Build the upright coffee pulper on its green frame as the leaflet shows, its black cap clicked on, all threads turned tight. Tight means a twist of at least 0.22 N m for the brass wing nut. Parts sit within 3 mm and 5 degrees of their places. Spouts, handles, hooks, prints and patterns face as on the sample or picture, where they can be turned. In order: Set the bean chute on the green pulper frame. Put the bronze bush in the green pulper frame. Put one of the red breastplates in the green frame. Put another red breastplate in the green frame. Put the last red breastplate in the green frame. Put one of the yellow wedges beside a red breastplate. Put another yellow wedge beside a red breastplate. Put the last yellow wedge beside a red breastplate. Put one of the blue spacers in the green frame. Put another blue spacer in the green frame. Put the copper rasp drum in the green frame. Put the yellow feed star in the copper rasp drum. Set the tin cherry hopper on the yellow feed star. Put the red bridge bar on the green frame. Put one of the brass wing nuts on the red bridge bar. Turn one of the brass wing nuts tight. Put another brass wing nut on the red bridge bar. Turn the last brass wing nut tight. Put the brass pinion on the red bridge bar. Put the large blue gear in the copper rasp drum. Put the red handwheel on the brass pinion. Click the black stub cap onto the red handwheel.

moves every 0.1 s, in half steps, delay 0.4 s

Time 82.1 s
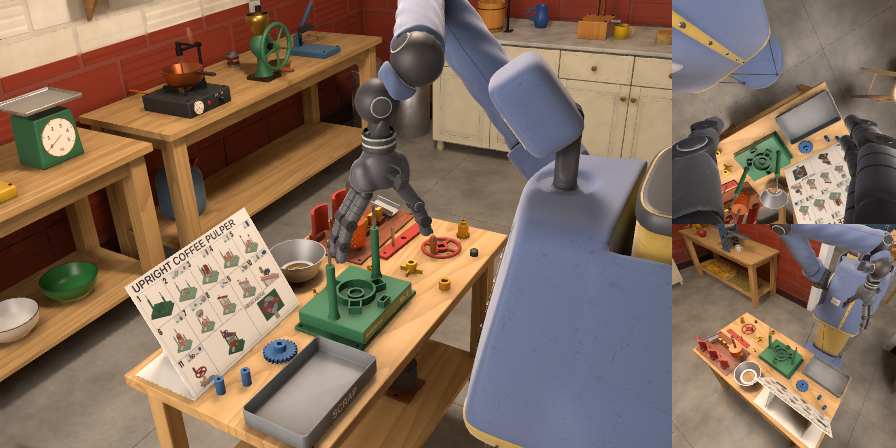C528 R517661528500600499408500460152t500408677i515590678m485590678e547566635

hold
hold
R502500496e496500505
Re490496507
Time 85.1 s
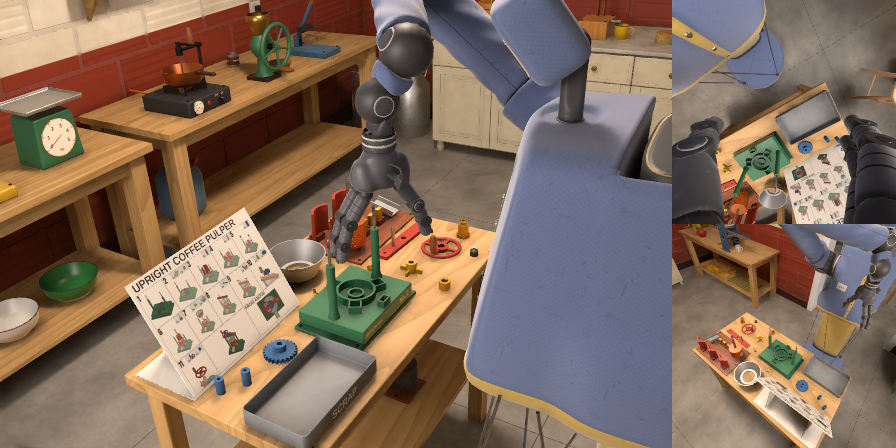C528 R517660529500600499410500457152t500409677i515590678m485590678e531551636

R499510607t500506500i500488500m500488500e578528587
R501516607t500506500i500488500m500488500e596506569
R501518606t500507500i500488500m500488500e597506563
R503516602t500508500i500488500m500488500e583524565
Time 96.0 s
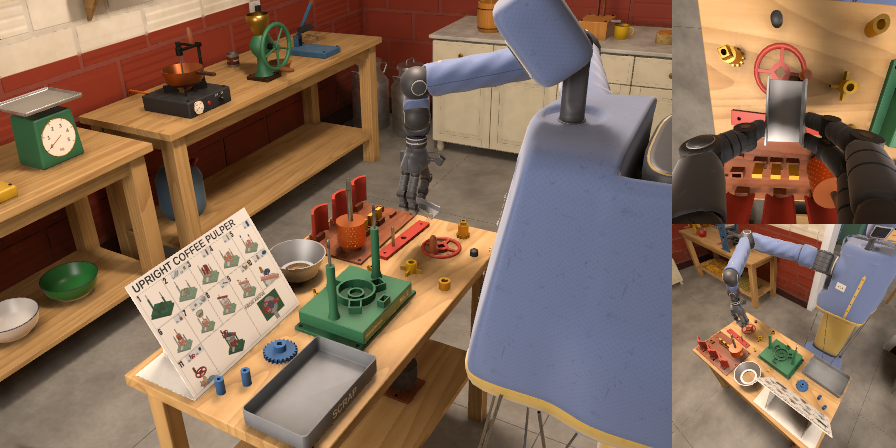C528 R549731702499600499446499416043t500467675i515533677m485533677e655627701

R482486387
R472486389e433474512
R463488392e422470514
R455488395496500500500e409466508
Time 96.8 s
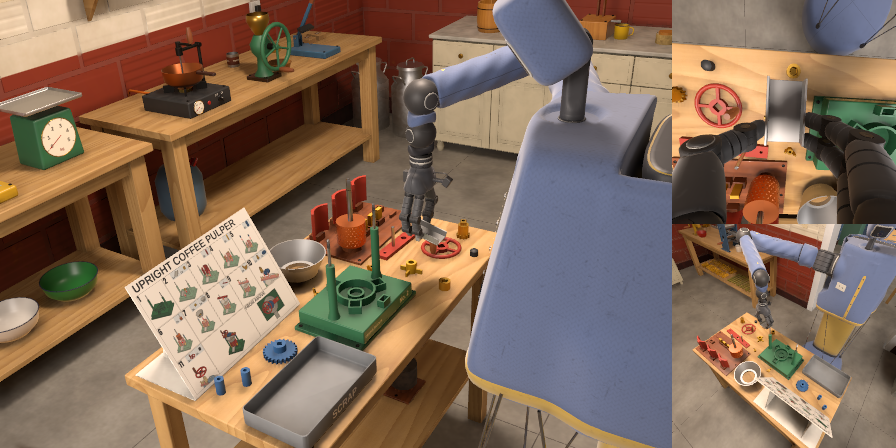C528 R546727657499600498446498416043t500467675i515533677m485533677e641620704

R444498399497498501500e376476484
R445506401e379486482
R448514409497500501500e387498479
R457528424e407514483
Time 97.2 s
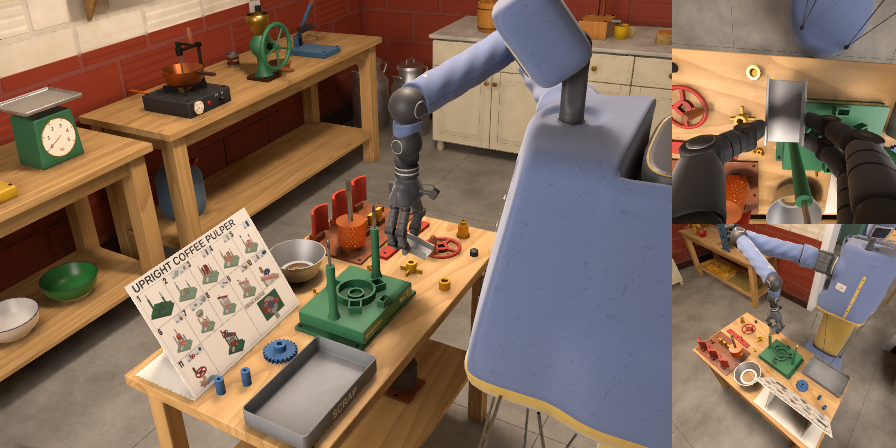C528 R535726637499600497446497416043t500467675i515533677m485533677e616613704

R468536444e430522486
R483536469e463526495
R495532487
R500520496
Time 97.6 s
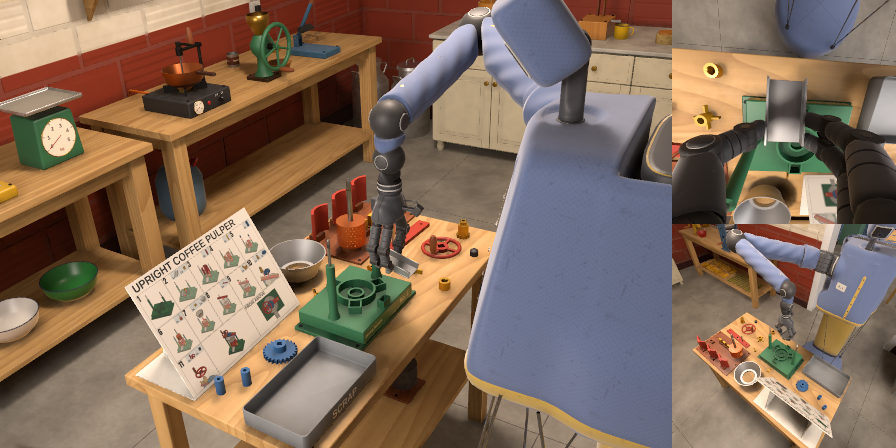C528 R523727618499600496446497416043t500467675i515533677m485533677e588609700

R502508496
Rt500535486i500470489
hold
hold
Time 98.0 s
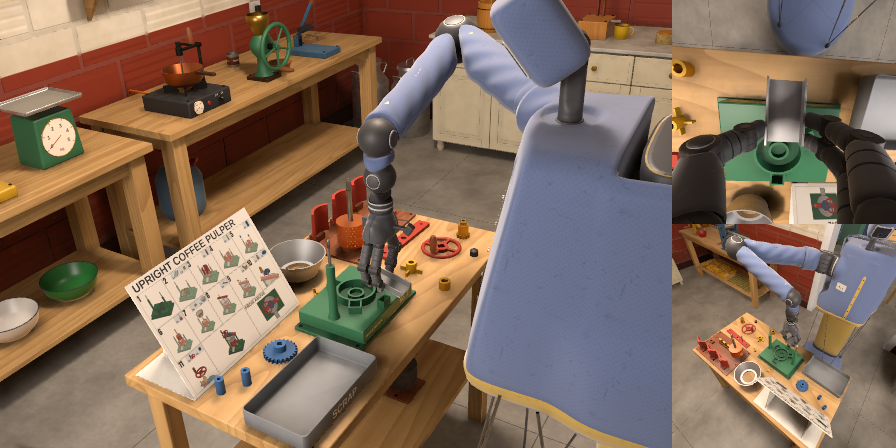C528 R519735610499600496446496416043t500467675i515533677m485533677e576613697

hold
hold
R501498498
R501500498
hold
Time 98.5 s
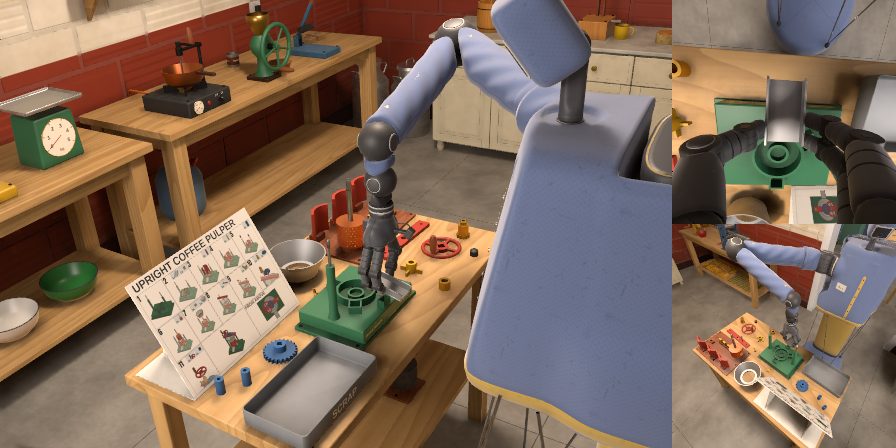C528 R519736610499600495446496416043t500467675i515533677m485533677e575614698

hold
hold
R500498496
R500500496
R501500498
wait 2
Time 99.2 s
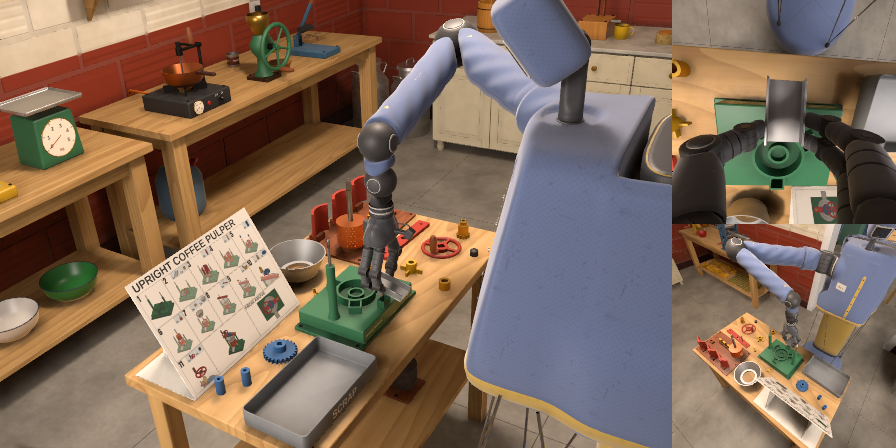C528 R519737610499600495446496416043t500467675i515533677m485533677e575614698

hold
R504502500499500502500
R508508501498498504500
R508510501498498504500
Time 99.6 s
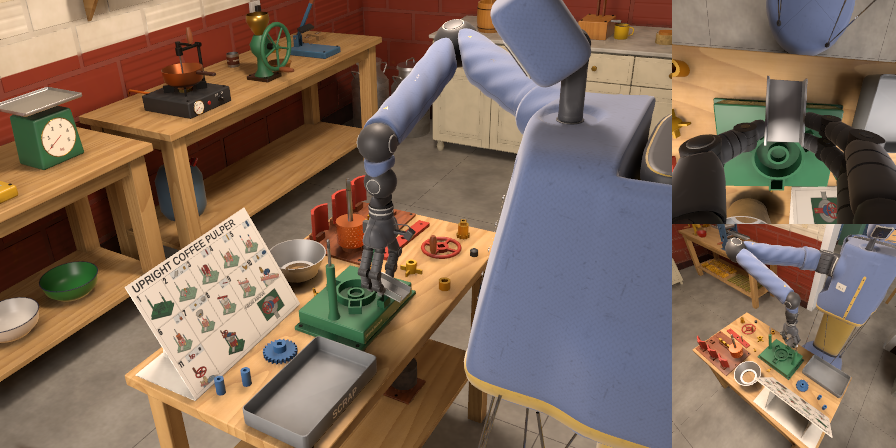C528 R519737610499600495446496416043t500467675i515533677m485533677e575615698

R504510502
R501510498
R499510497
R500506496
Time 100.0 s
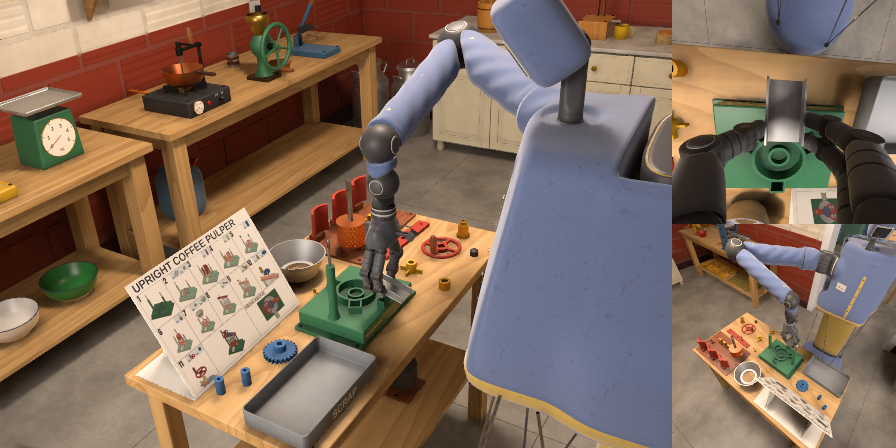C528 R520739611497600495447494415043t500467675i515533677m485533677e577616699

R501502498
hold
hold
hold
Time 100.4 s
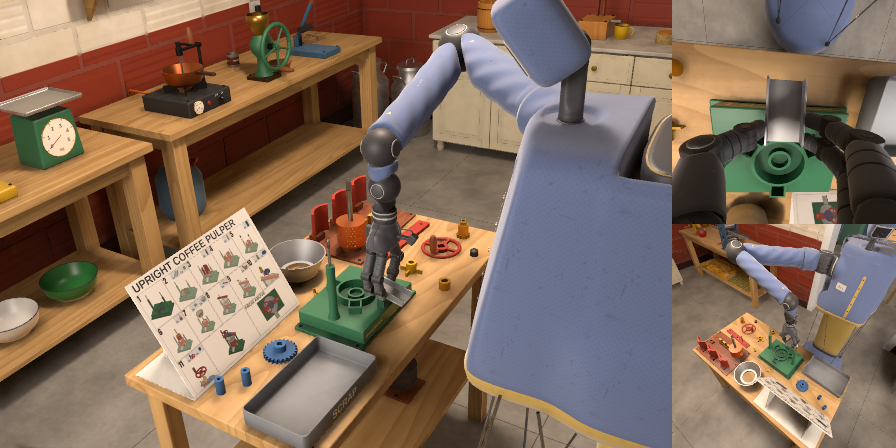C528 R520741611497600494447494415043t500467675i515533677m485533677e578618699

R501506498t500535487m500470489
R501512498
R501514498
R501516498
R501516498
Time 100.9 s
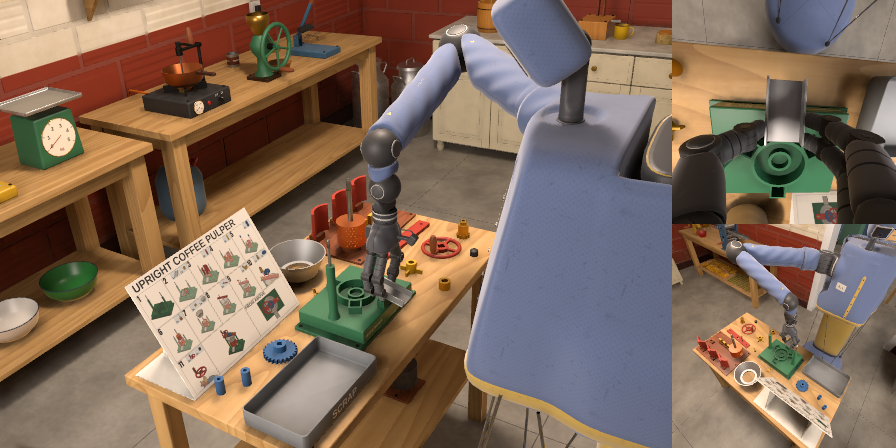C528 R520742611497600494447494415043t500467675i515533677m485533677e578619699

R501514498e502510501
R501510498e504508502
R501510498e504510502
Re505512502
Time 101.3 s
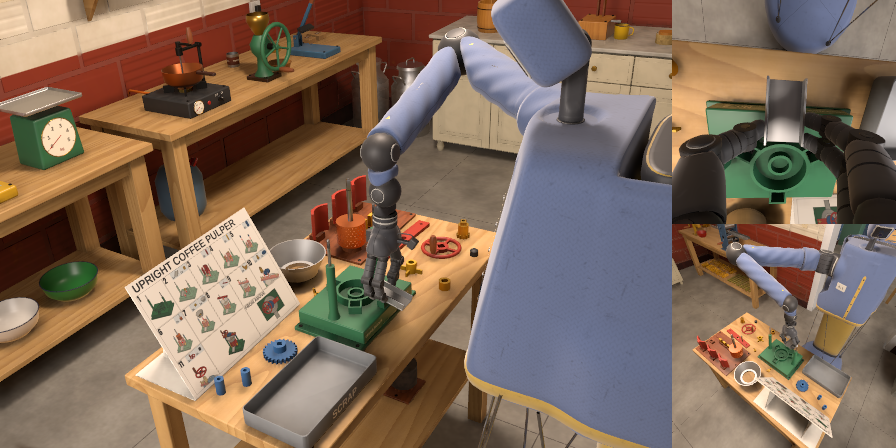C528 R520745611497600494447494415043t500467675i515533677m485532677e578621699

hold
Rt500537484i500472491m500472491
hold
hold
R502506496
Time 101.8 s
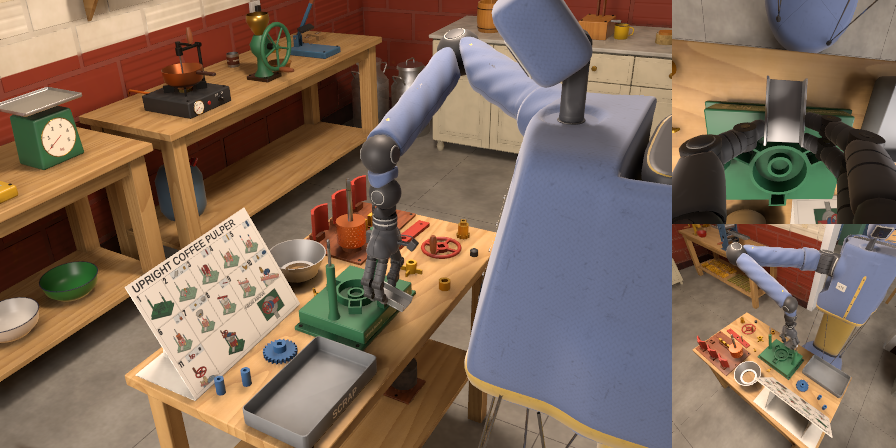C528 R520745611497600495447494415043t500467675i515533677m485532677e577621699

R500500496
hold
hold
Rt500528490i500477494m500477494
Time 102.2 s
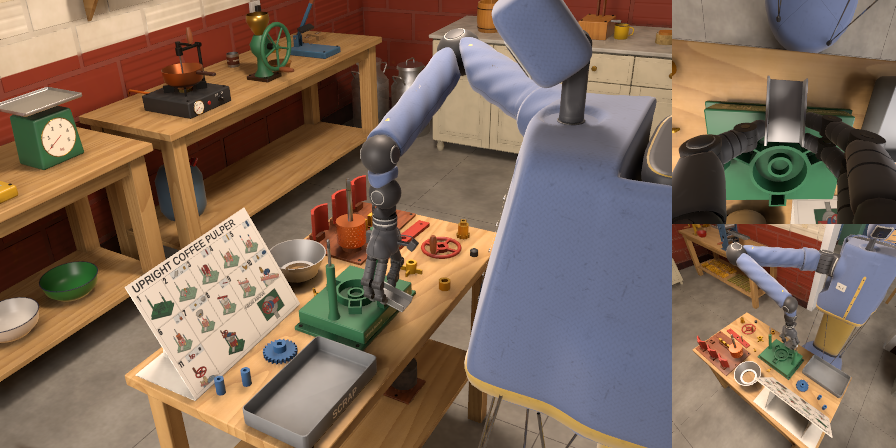C528 R520745611497600495447494415043t500468675i515533677m485533677e577621699

R500498496t500510498i500492499m500492499
Rt500499500i500501500m500501500
Rt500498500i500502500m500502500
Rt500497500i500503500m500503500
Rt500497500i500504500m500504500
R501498498t500494501i500505500m500505500
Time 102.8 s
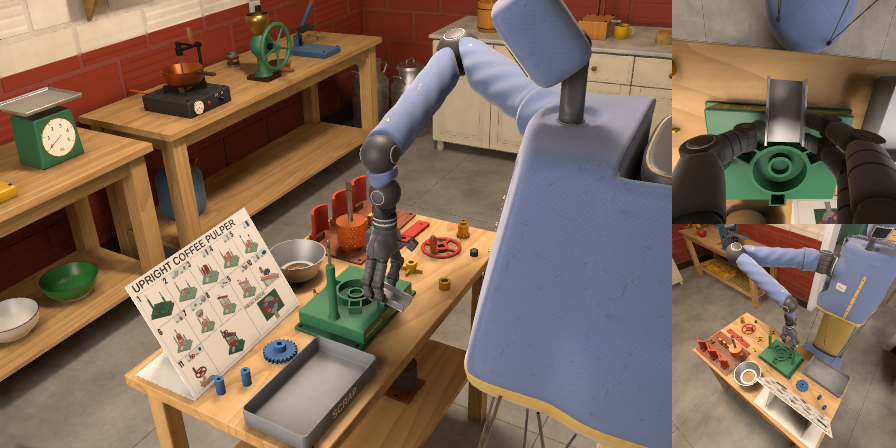C528 R520745611497600495447494415045t500467675i515534678m485534678e577621699

Rt500493501m500505500
Rt500495501i500503500
R502492496t500504501i500496501m500496501
R502470496t500507501i500495501m500494501
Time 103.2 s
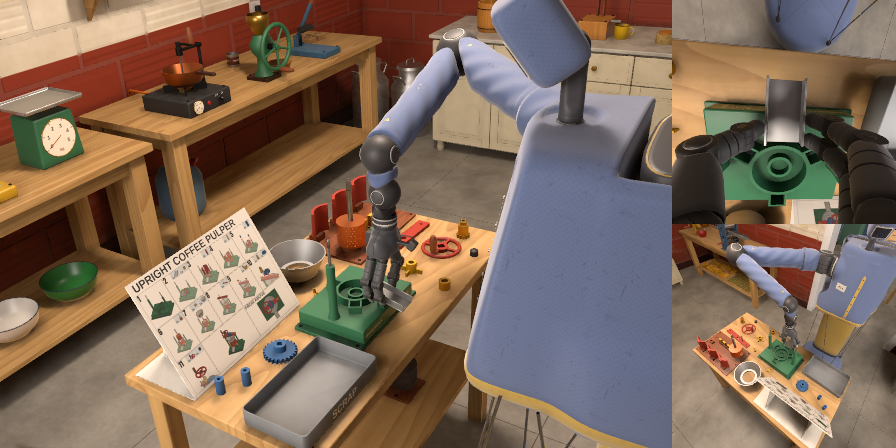C528 R520745611497600494447494415052t500463675i515537678m485537678e577621699

R506448501t500509498i500493499m500493499e525468507
R529448517t500503500i500497500m500497500e557468514
R557464540t500504500i500495500m500495500e595482522
R576486555503502499500
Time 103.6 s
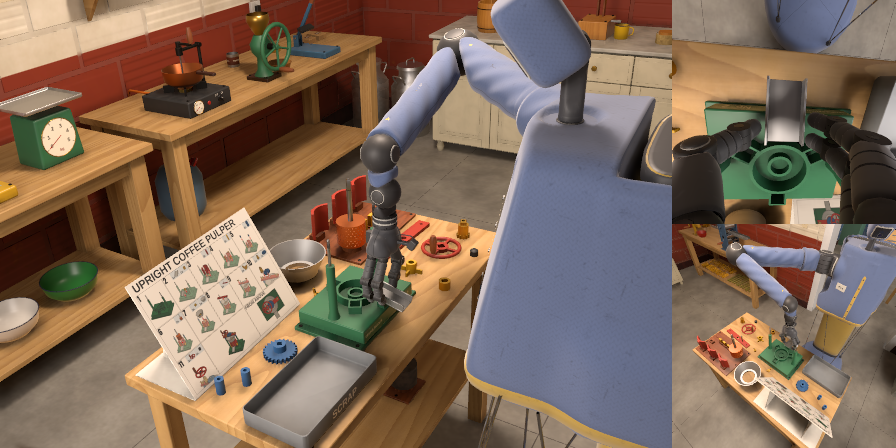C528 R520744611497600494447494415057t500460677i515539678m485539678e577621699

R577496563503502497500t500511497i500491498m500491498
R577508563t500525491i500481494m500481494
R577512564503500497500t500499500i500499500m500499500
R577516563505500498500t500492503i500505502m500505502e628526508
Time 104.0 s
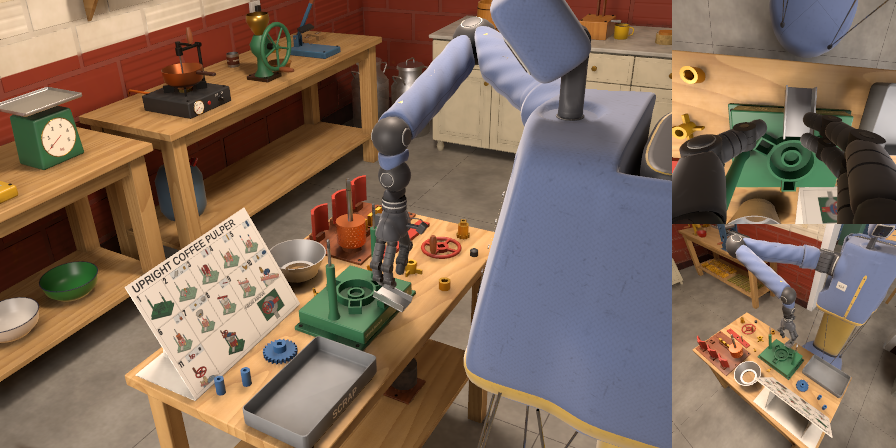C528 R528735617497600495447494415044t500466677i515533678m485533678e588615702

R576522560505500498500e623528500
R571530558505502498500e620534496
R562538552503502497500e602538492
R547542538503500497500
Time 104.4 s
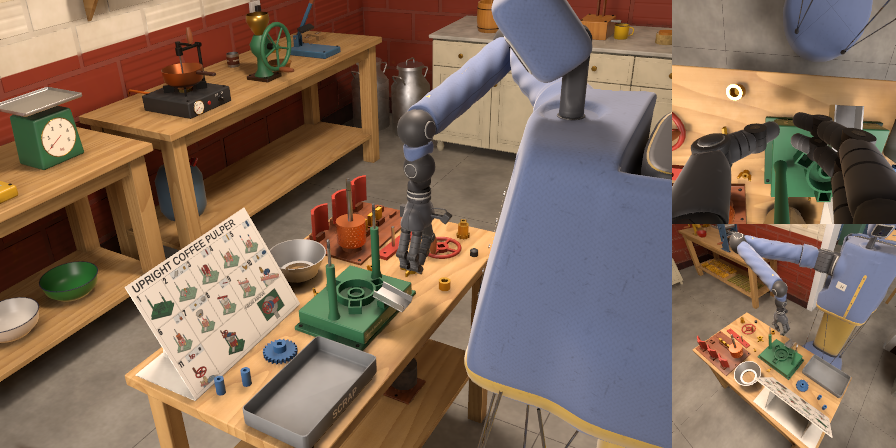C528 R544738630498600496446496416021t500479673i515523676m485523676e615620705

R533546525
R517540512503500499500
R507528503
R503516499
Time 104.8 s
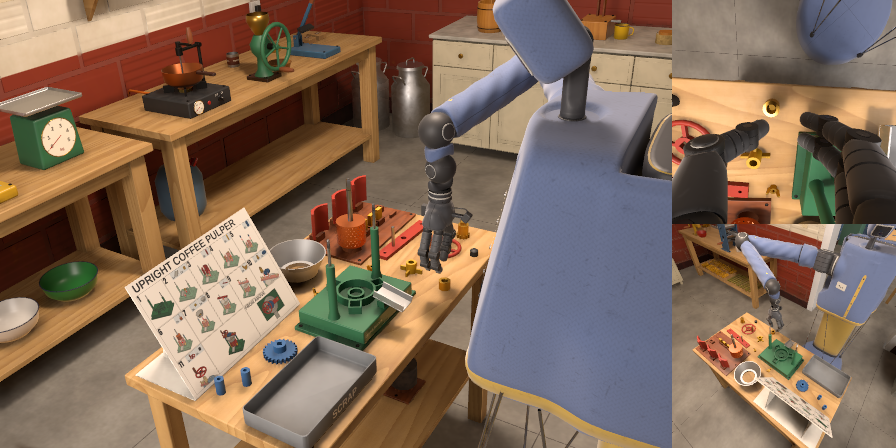C528 R558745642499600498446498416039t500469677i515530678m485530678e638626705

R501506498
hold
hold
hold
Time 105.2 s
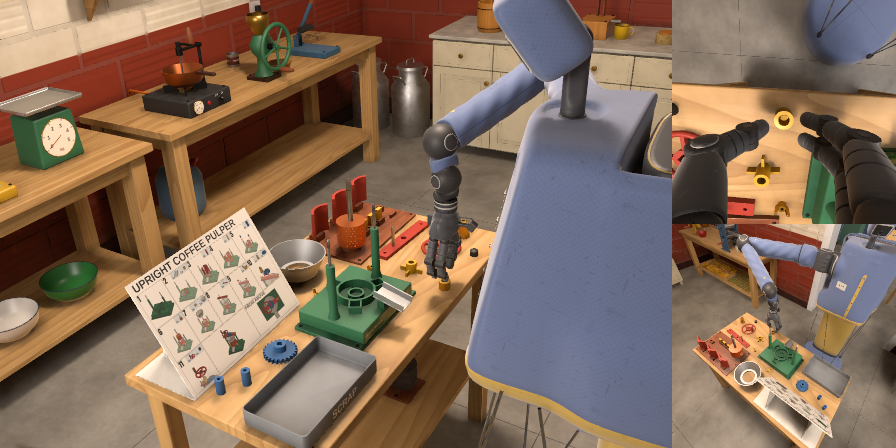C528 R561752645500600499446499416039t500469677i515530678m485530678e643630704

hold
hold
R499498497
hold
R499496497
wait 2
R501514498
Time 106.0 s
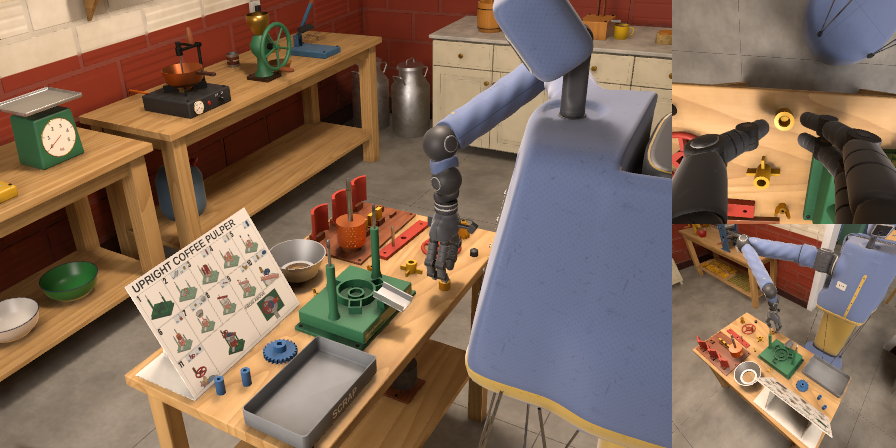C528 R562753645500600499446499416039t500469677i515530678m485530678e643631704

R500530500t500504500i500496500m500496500
R500534500t500512500i500488500m500488500
R501528498t500512500i500488500m500488500
R502518496t500504499i500496499m500496499
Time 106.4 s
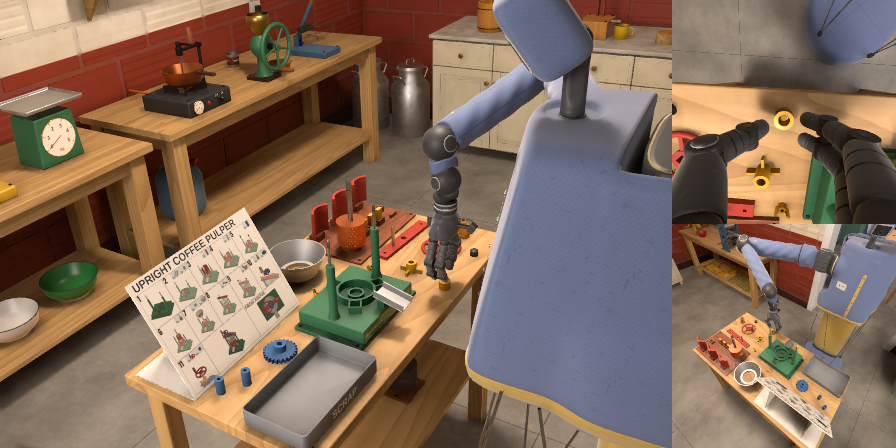C528 R561753645500600499446499416039t500469677i515530678m485530678e643631704

R502510496t500515494i500489496m500489496
Rt500528485i500478490m500481491
Rt500535482i500472488m500476489
Rt500534481m500476489
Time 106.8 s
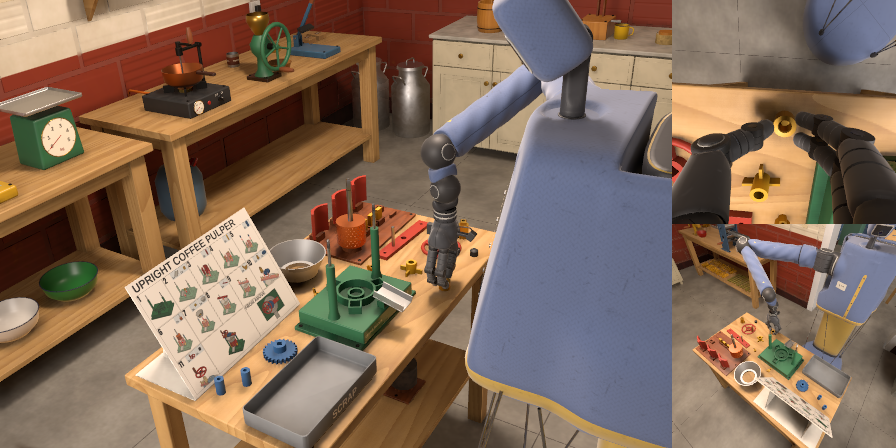C528 R561759645500600499446499416026t500475677i515524678m485524678e641633705

Rt500534482i500470487m500475489
hold
hold
R499494497
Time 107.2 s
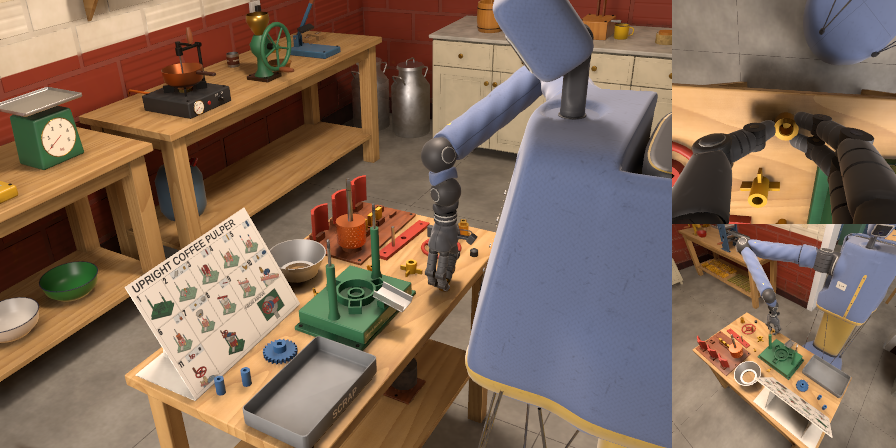C528 R561761645500600499446499416019t500479675i515522677m485519677e641634705

R499490497
R501484498
R502480496
R502484496e507492499
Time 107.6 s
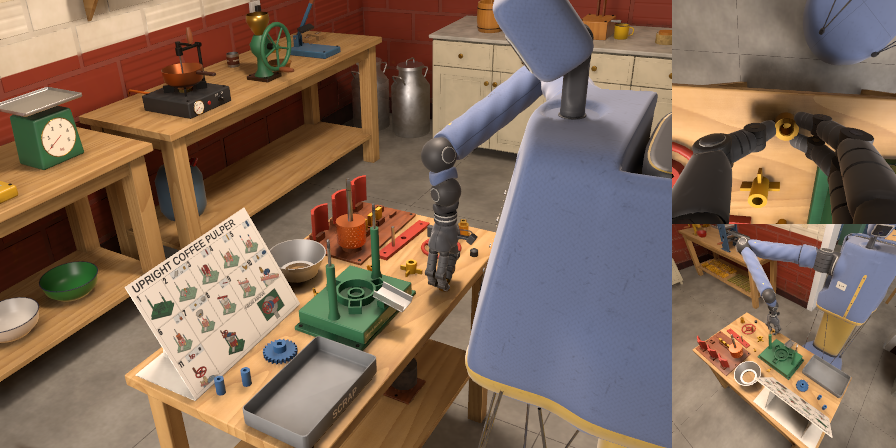C528 R561761645500600499446499416018t500480675i515522677m485518676e641634705

hold
R498494499
hold
hold
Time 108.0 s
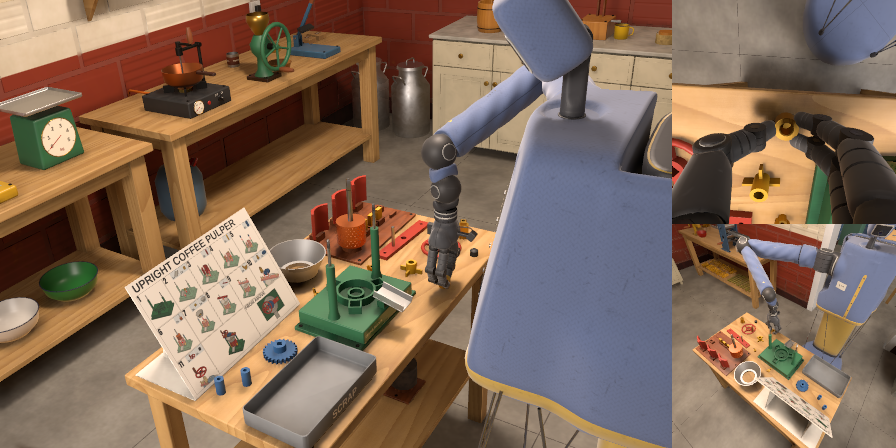C528 R561759645500600499446499416018t500480675i515522677m485518676e642633704

R502490496
R502478496e504482500
R499462497e504464500
R499450497e504452500
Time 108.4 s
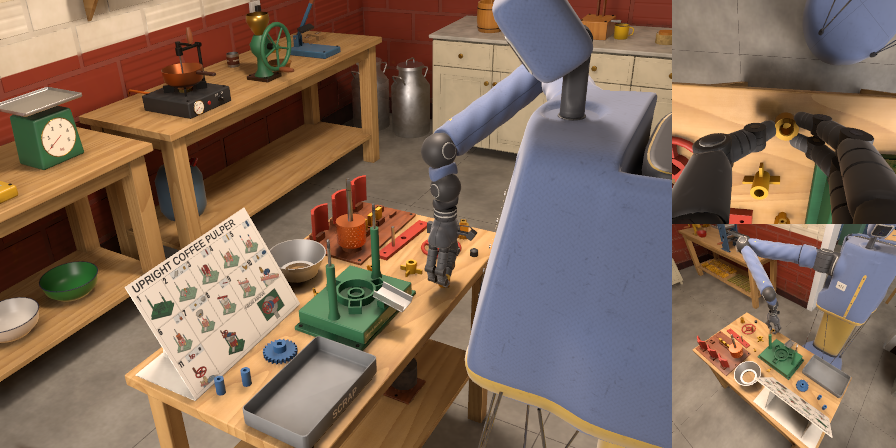C528 R561758645500600499446499416018t500480675i515522677m485518676e641632704

R502444496e509454500
R501438498e512452499
R501440498e512452499
R501446498e509454500
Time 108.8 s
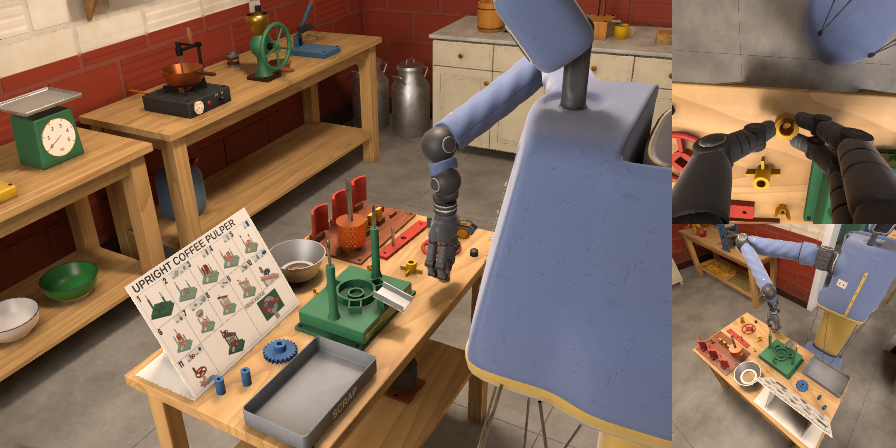C528 R561754645500600499446499416018t500480675i515522677m485518676e641628704

R502450496e507456499
R501450498e507456499
R502452496e507458499
R502452496e507456499
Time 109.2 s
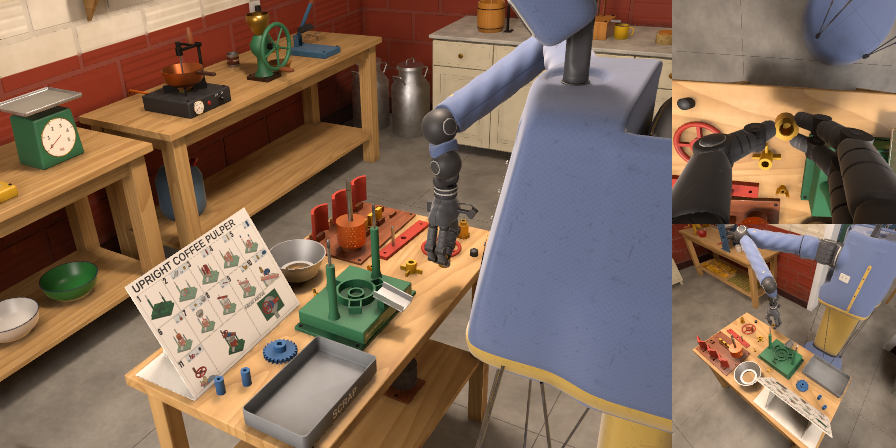C528 R561741645500600499446499416018t500480675i515522677m485518676e642617704

R502450496e507456499
R499454497e507458499
R499464497e504462500
R501480498e504480500
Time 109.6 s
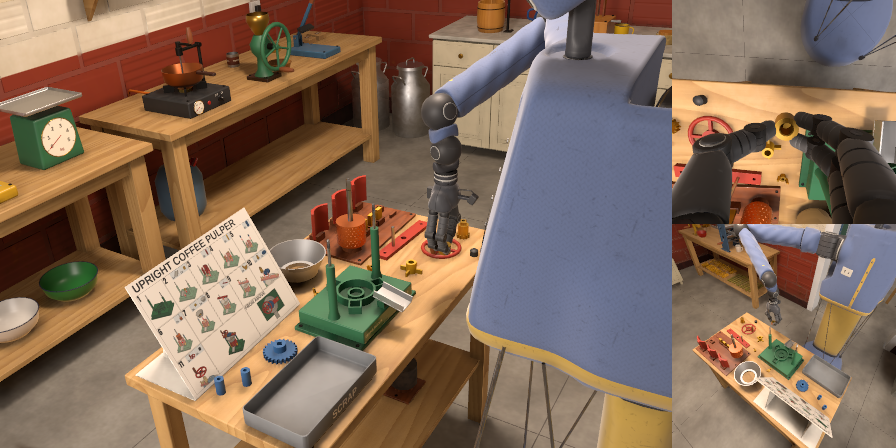C528 R561732645500600499446499416018t500480675i515522677m485518676e642607704

hold
R501496498t500533483i500469486
hold
hold
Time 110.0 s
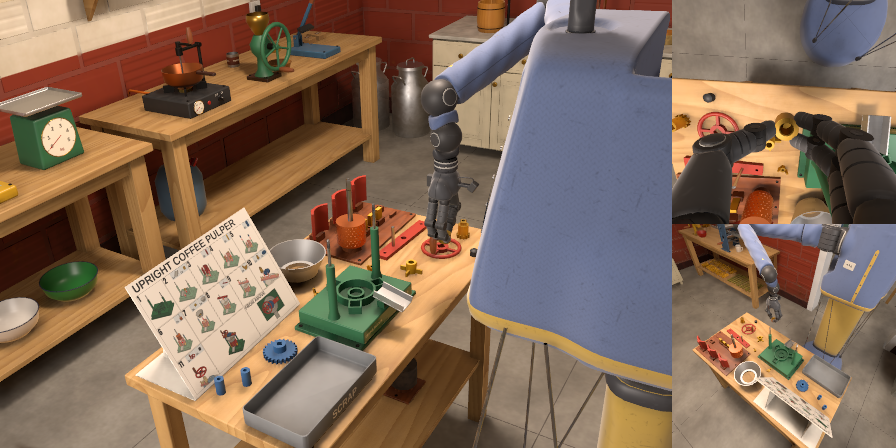C528 R561724645500600499446499416018t500480675i515522677m485518676e641598704

hold
R500482496
R497468492500498500500
R485454474501496498500
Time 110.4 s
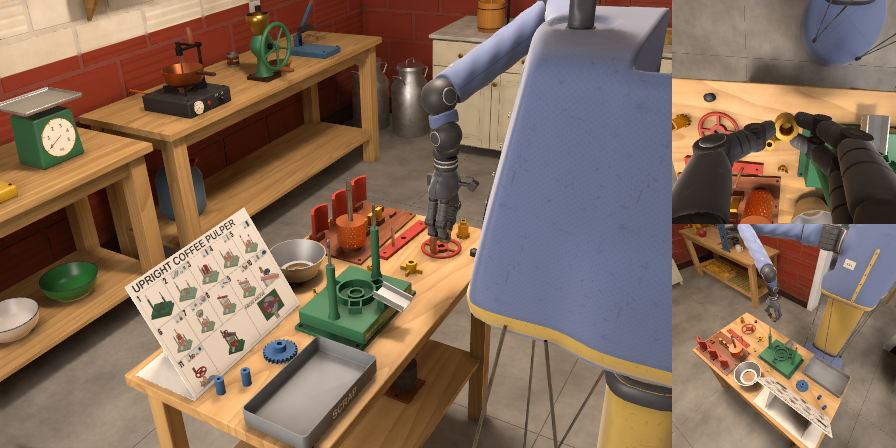C528 R561724645500600499446499416018t500480675i515522677m485518676e641597704

R472452455501492498500
R451466432498490499500e399474506
R441486417498488499500e363474503
R434502412499486497500
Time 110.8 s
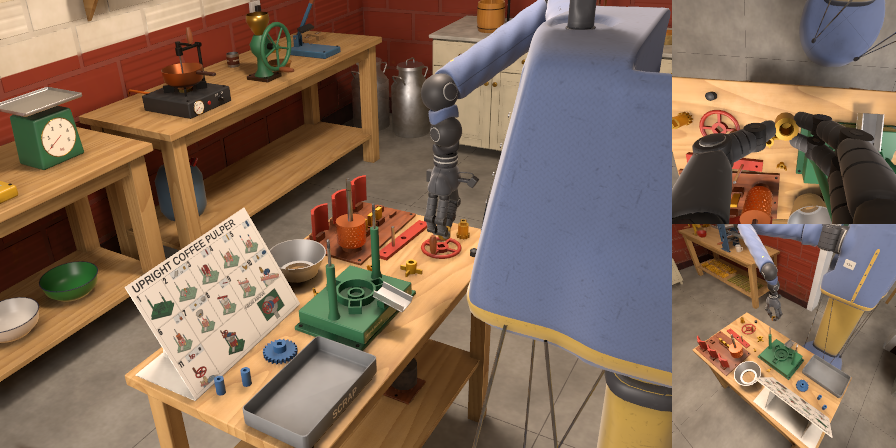C528 R561720644500600499447499415018t500480675i515522677m485518676e642596704

R430510416498486499500
R422516433498486499500
R409516449497484501500e383502477
R399518471497484501500
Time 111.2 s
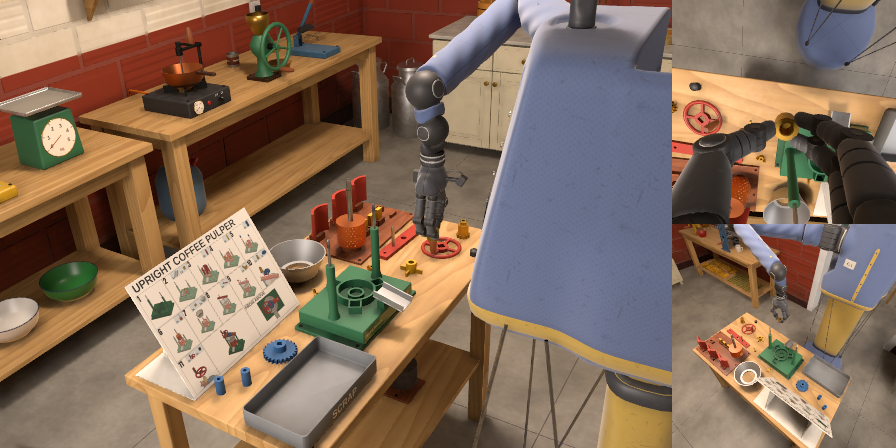C528 R550715630501600499453500412018t500480675i515522677m485518676e619591706

R394516493497484501500
R395520510498484499500
R399528521497486501500e454512484
R409546523497486501500
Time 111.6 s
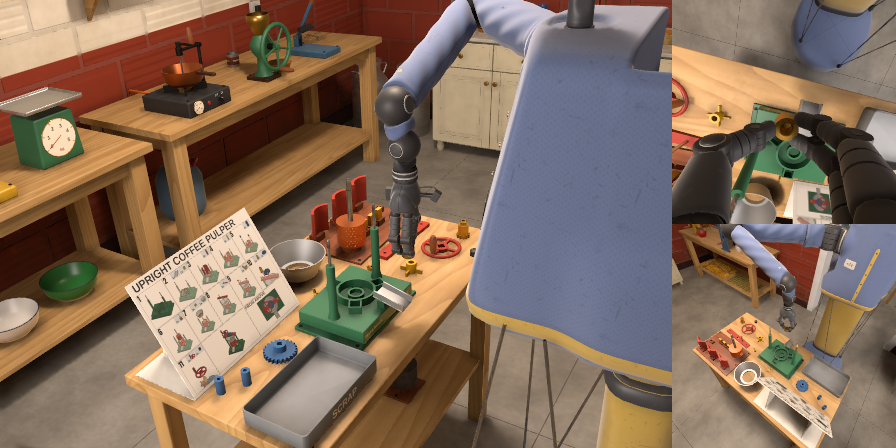C528 R532719618502600498463499407018t500480675i515522677m485518676e587591703

R425560521499486502500
R450570513499490502500
R475568507501492503500
R493556501501494503500e489532495
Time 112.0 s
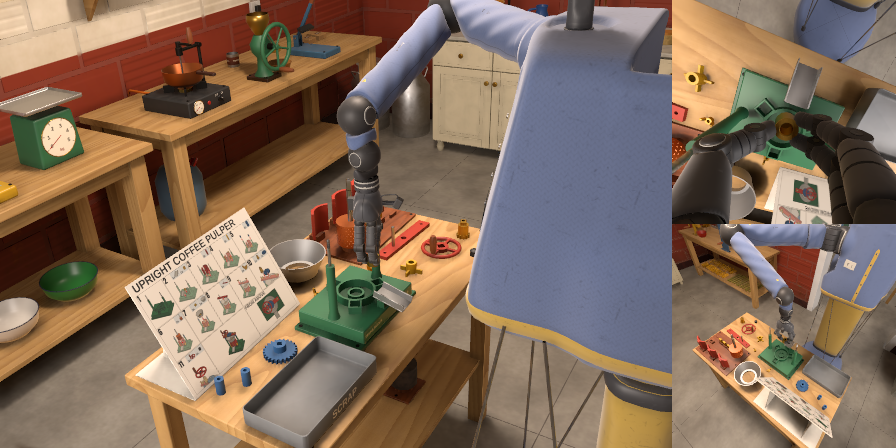C528 R510725621503600497474497404018t500480675i515522677m485518676e572592698

R500540500e496522498
R503520499
R503508497
hold
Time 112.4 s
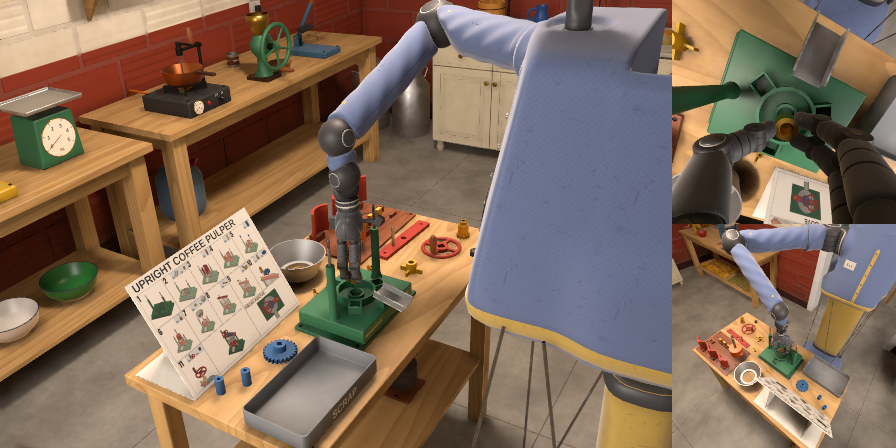C528 R501738624504600496480497402018t500480675i515522677m485518676e564601695

R501498498i500468485m500476490
hold
hold
hold
